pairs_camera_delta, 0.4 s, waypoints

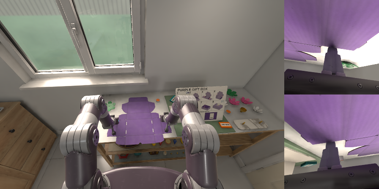R 190 198 958, -4 9 99, -100 5 -5, 0. L -236 216 939, -5 9 99, -100 5 -5, 0. Base. Camera 825, 0 -72 -69

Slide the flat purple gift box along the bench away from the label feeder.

R: position x=+3 y=+31 z=-30 rotation rx=-1.0 ry=+0.1 rz=+0.0 | L: position x=+3 y=+30 z=-29 rotation rx=-0.7 ry=+0.1 rz=+0.0 grip=+1 | base forward=+0 left=+0 turn_left=+0.0
